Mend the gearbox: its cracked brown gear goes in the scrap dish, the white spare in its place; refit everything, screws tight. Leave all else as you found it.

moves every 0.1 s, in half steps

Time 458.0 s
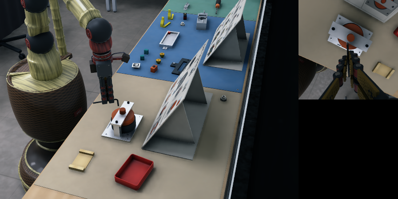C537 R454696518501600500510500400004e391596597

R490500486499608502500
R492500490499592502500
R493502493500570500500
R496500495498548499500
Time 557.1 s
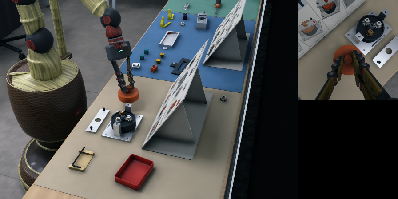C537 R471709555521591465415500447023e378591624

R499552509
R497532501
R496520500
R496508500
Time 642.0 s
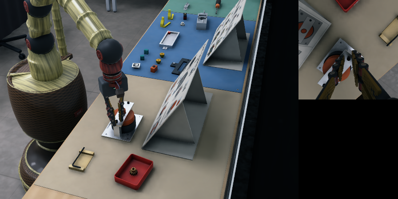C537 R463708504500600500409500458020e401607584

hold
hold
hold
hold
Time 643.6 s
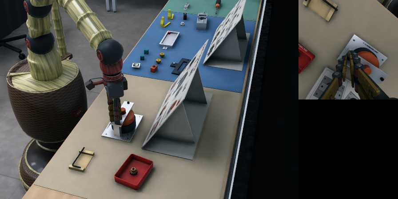C537 R463708504499600500477500597006e401607583

R497502501500628500500
R496502502500628500500
R499502502500626500500
R499502502500626500500
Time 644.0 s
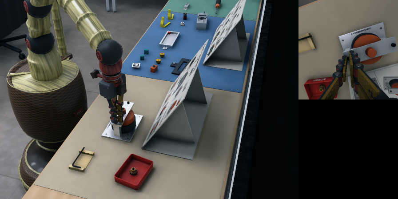C537 R463708504500600500562500578005e401607583

R499502502500626500500
R499502502500626500500
R499502502500626500500
R499502502500626500500
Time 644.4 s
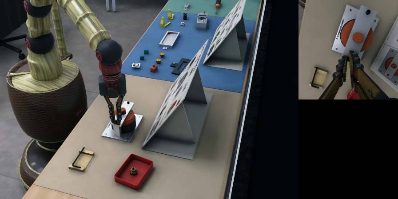C537 R463708504500600500600500500005e401607583

R499502502500626500500
R501502503500626500500
R502502501500626500500
R502502501499626502500
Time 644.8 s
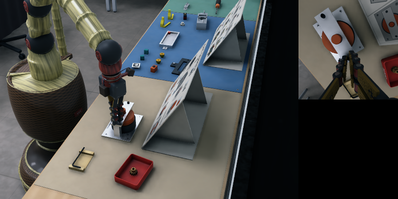C537 R463708505500600501563500422005e401607583

R500502500499628502500
R500502500500628500500
R500502500498626499500
R500502500497626501500
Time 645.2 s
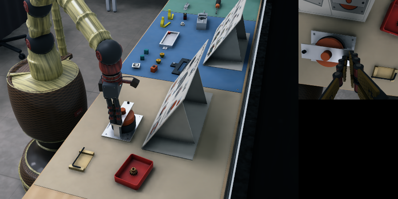C537 R463708505501600500478500402005e401607583

R500502500499618502500
R498502499500576500500
R498502499500530500500
hold
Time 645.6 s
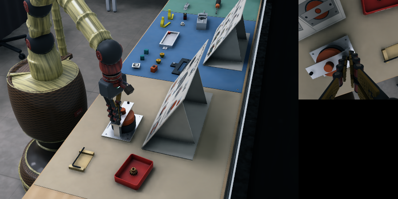C537 R463708505500600500437501422005e401607583

hold
R498498499
R498496499498500499511
hold
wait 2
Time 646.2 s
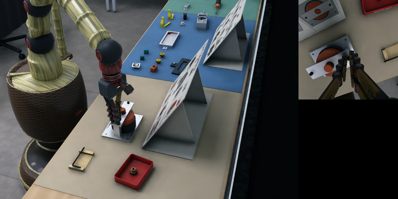C537 R463708504501600500437501423008e401607584

hold
R498496503
R498494503500490500500
R498494503500450500500
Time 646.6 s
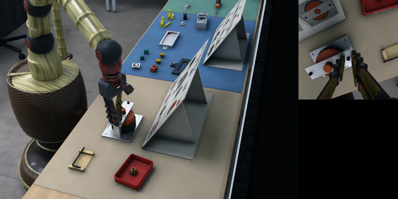C537 R463708504501600500439500421017e400607584

R499496502500404500500
R498498503500378500500
R498498503498374499500
R498496503498374499500
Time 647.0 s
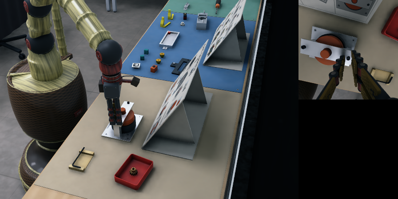C537 R463708504500600500499500400017e401607584

R499494502500374500500
R499496502500374500500
R499498502501374498500
R497496501501374498500
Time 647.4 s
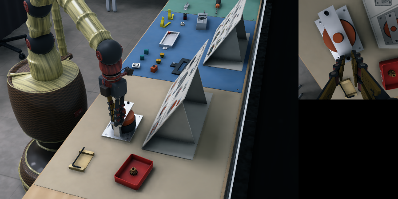C537 R463708504500600500584500446017e401607584

R497496501500374500500
R499496502500374500500
R501498503500374500500
R500496500499374497500
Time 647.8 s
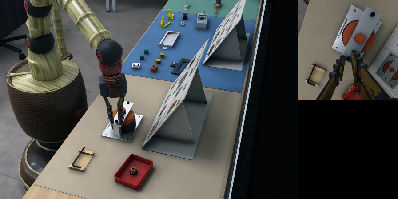C537 R463708504499600501595500532017e401607583

R500496500499374497500
R499496502500374500500
R501496503500374500500
R501496503498374499500
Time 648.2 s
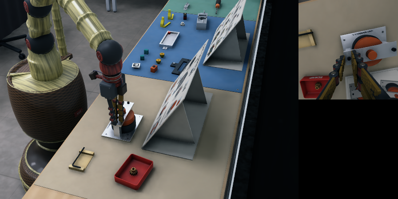C537 R463708504499600500534500594017e401607583

R501496503498374499500
R501496503500374500500
R501496503500374500500
R501498503501374498500
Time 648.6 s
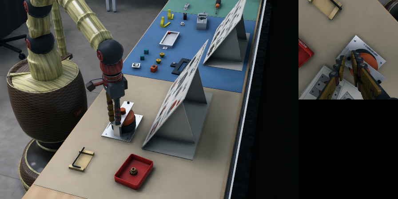C537 R463708504499600500448500585017e401607583

R500496504499374497500
R498498503498374499500
R498500503498374499500
R500502504500372500500
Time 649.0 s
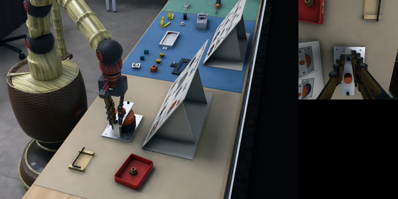C537 R463708504500600499401500513017e401607584

R501500503500382500491
R501498503500424500500
R498496503500470500500
hold
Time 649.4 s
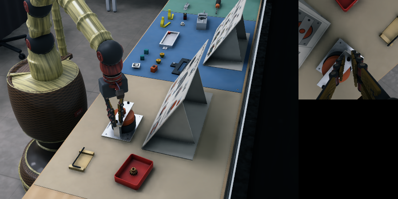C537 R463709504500600500409500458017e401607583

hold
hold
R499498502500508500500
R499498502500548500500
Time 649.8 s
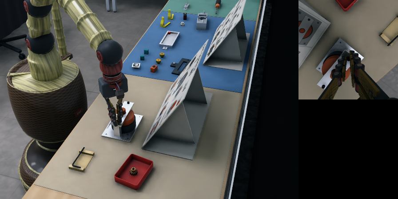C537 R463709504500600500409500459008e401607584

R500498500500594500497
R498498499500622500500
R498498499499626502500
R498498499499626502500
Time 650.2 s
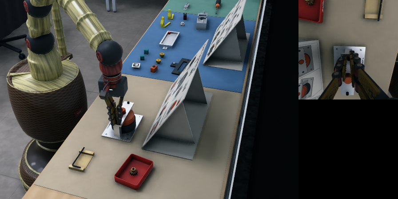C537 R463709504500600500406500533008e401607583

R498496499499626502500
R498496499500628500500
R497496501500626500500
R497496501499626502500
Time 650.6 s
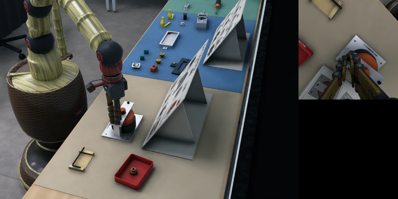C537 R463709504500600500467500594007e401607583

R497496501499626502500
R497496501499626502500
R497496501500626500500
R497496501500626500500
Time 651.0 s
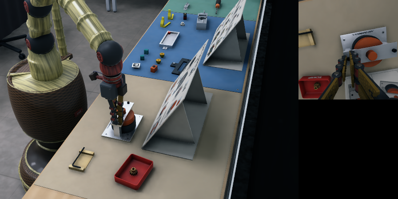C537 R463709504499600501553500585007e401608583

R497496501499628502500
R499496502499628502500
R499496502499626502500
R499496502500626500500
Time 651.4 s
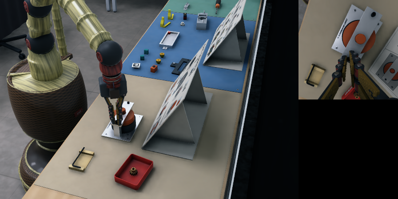C537 R463709504500600501599500511007e401607583

R499496502500626500500
R499496502499626502500
R499496502499626502500
R499496502499626502500
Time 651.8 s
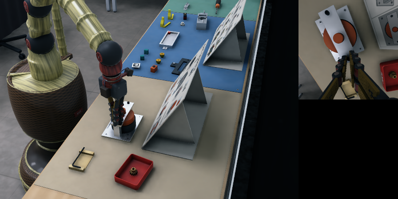C537 R463709505500600501571501429007e401607583

R499496502500626500500
R500496500499626502500
R500496500499626502500
R500496500499626502500
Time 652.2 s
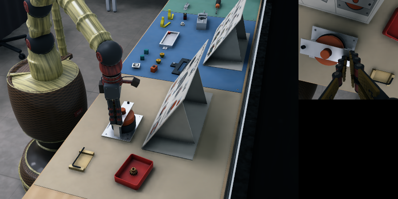C537 R463709505500600501489501401007e401607583

R500496500497618501500
R500496500497576501500
R500496500500532500500
R498496499500506500500
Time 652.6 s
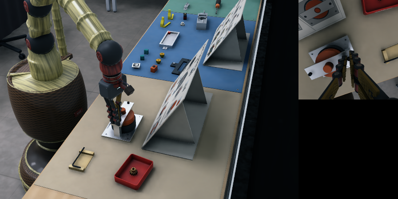C537 R463709505500600500437500422006e401607583

hold
R498496499498498499508
hold
hold
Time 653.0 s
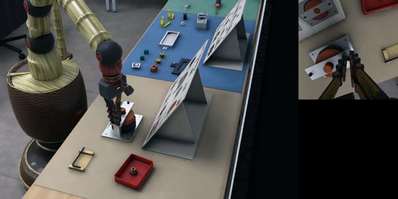C537 R463709505501600500437501422006e401607583

hold
hold
hold
R500498500500490500500
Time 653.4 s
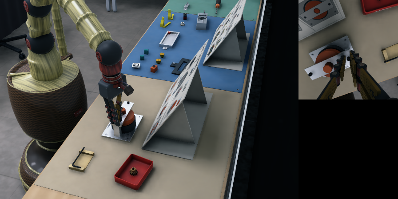C537 R463709504501600500437501422014e401607583

R499496502500448500500
R498494503500404500500
R497494505498378499500
R498494503498374499500
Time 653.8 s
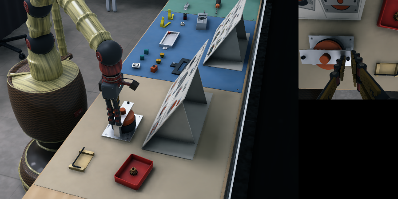C537 R463709504500600500488500401015e401607583

R498496503500374500500
R498496503500374500500
R499498502501374498500
R499496502501374498500
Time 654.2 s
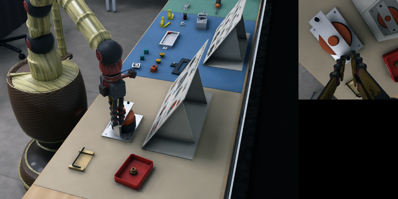C537 R463709504500600500562500421015e401607583

R497496501500374500500
R497496501498374499500
R499496502500374500500
R499496502500374500500
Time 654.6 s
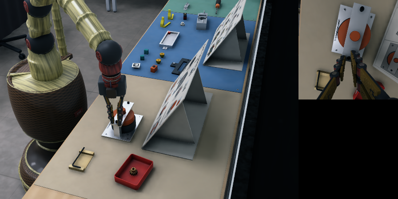C537 R462708504500600500600500510015e401607583

R502496501501372498500
R499496502501374498500
R499496502498374499500
R499496502498374499500
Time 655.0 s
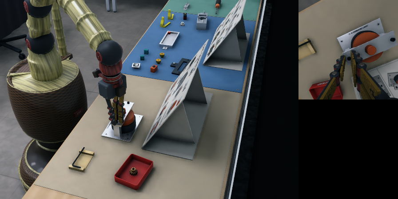C537 R463709504500600500554500584015e401607583

R501496503500374500500
R501498503500374500500
R502498501500374500500
R501496503499374497500
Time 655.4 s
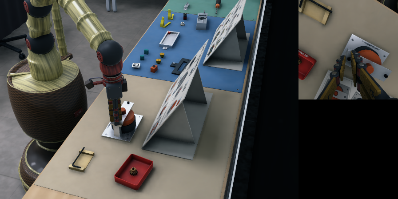C537 R463709504499600500468500595015e401607583

R501494503499374497500
R500496504498374499500
R500498504500374500500
R500500504500374500500
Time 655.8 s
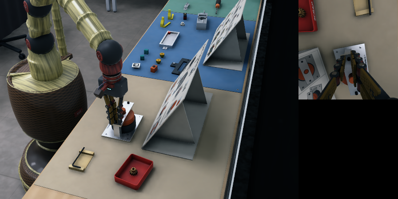C537 R463709504500600500406500534015e401607583

R501500503500374500500
R498498503498382499493
R498498503500422500500
hold
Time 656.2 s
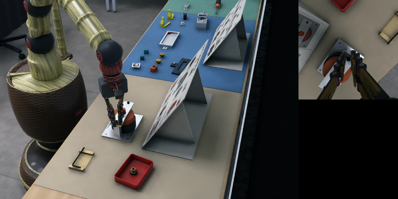C537 R463709504500600500409500459015e401607584

hold
hold
hold
R499496502498508499500
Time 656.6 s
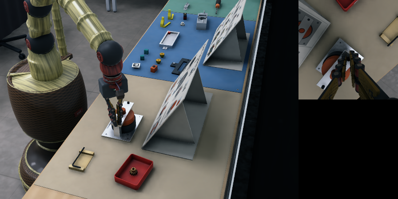C537 R463709504500600500409500458008e401607583

R499496502498548499500
R499496502500596500500
R500496500500622500500
R498496499500626500500
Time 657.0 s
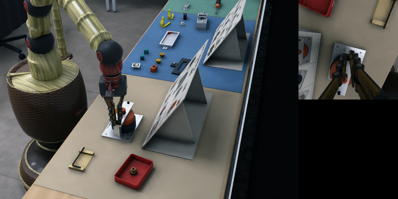C537 R463709504500600500401500512007e401607583

R498496499499626502500
R498496499499626502500
R497496501499626502500
R497496501500626500500
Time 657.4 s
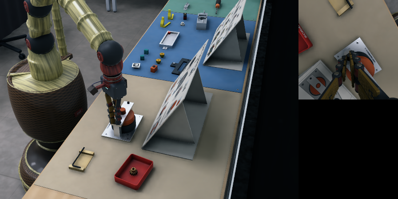C537 R463709504499600500447500585007e401607583

R497496501500626500500
R497496501500626500500
R497496501499626502500
R497496501499626502500
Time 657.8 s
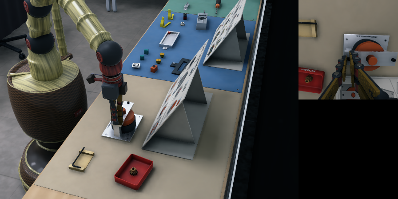C537 R463709504500600500533500594007e401608583

R497496501499626502500
R499496502500626500500
R499496502500628500500
R499496502500628500500
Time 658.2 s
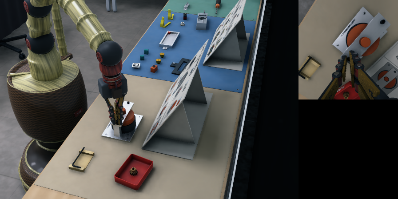C537 R463709504500600501594500533007e401608583

R499496502499626502500
R499498502499626502500
R499498502499626502500
R499498502500626500500
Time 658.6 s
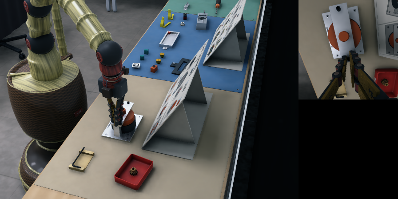C537 R463709504500600501585501447007e401607583

R499498502500626500500
R500498500499626502500
R500498500499626502500
R500498500499626502500
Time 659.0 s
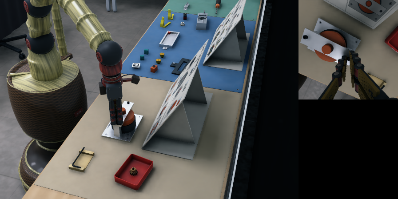C537 R463709505500600501512501401007e401607583

R500498500497626501500
R500498500497618501500
R500498500498578499500
R500498500500532500500
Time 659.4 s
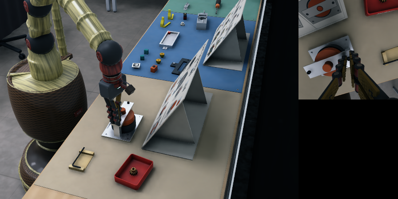C537 R463709505501600500439500421007e401607584

hold
hold
R498498499498498499507
hold
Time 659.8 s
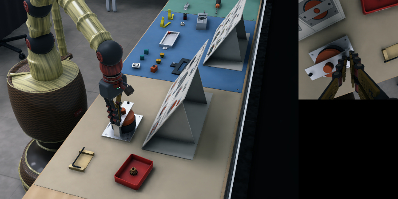C537 R463709505500600500437500422007e401607583

hold
hold
R499498502
hold
